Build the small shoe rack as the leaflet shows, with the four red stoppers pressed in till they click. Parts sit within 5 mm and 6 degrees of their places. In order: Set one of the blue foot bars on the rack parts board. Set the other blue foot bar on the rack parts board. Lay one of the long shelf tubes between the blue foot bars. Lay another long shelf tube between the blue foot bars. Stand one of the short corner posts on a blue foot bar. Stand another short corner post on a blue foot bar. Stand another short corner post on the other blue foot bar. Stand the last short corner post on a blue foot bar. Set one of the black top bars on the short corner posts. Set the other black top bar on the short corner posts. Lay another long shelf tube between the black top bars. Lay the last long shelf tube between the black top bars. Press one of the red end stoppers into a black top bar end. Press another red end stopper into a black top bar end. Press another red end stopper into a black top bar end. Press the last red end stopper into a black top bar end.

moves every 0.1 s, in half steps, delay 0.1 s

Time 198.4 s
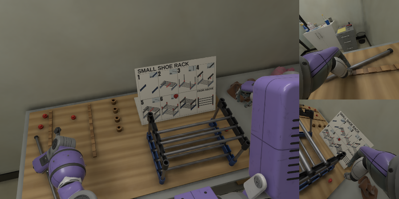C550 R606682401500600500435500576012t515528624i515566626m507544574r490540566e687651351 L394735349487596523585500552000t516459623i515434626m507456569r490459561e458671288

hold
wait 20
L498526501
L498518501
L508498502497504499500
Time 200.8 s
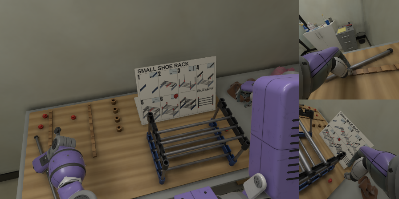C550 R606682401500600500435500576012t515528624i515566626m507544574r490540566e687651351 L393735349487597522585500552000t516458623i515434626m507456569r490459561e458671288

L523472508497510499500
L550436516496518500500
L570414519494526501500t500498499i501505498
L582404521494532501500t500497499i501504499m500500499r500500499
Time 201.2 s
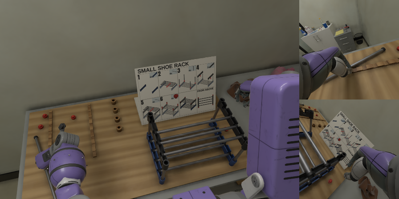C550 R606682402500600500435500576012t515528624i515566626m507544574r490540566e687651351 L400726351489597521590501544000t516454622i516441624m507457569r490459561e457668284

L587408520496536500500t499503502i500500501m499500506r500501505
L590410523495536498500t499503502
L591410525494536497500i500501501e498472488
L591412525494538497500i500503501
